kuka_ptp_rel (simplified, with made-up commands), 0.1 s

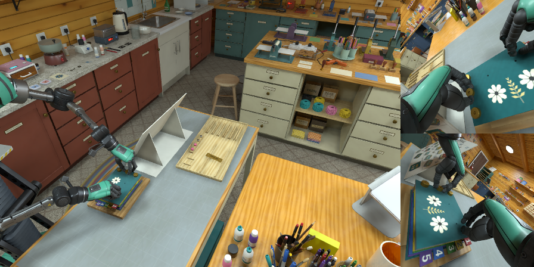R joints 28 14 -49 85 23 -31 5, 518 75 82, 32 28 -90, 66 62 43, 2, tips 15 39 124, 23 56 126, 6 56 126, -10 40 66, -21 39 60. L joints 33 50 -49 99 34 -56 39, 513 227 80, -1 1 -100, -100 9 1, 13, tips 13 -31 124, 25 -58 126, 6 -59 125, -10 -42 57, -21 -40 52. Torso joints 352. Base. Camera 988 -568 977, -12 78 -61, 99 17 1

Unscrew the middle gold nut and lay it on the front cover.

R: GRIP(17.3)
L: PTP_REL {A1 -0.13, A2 -4.03, A3 0.88, A4 -0.87, A5 -5.86, A6 -8.30, A7 9.81}
L: GRIP(0.0)
L: SET_thumb({thumb_x 1.0, thumb_y -1.9, thumb_z -0.2})
L: SET_index({index_x -0.7, index_y 1.2, index_z -0.1})
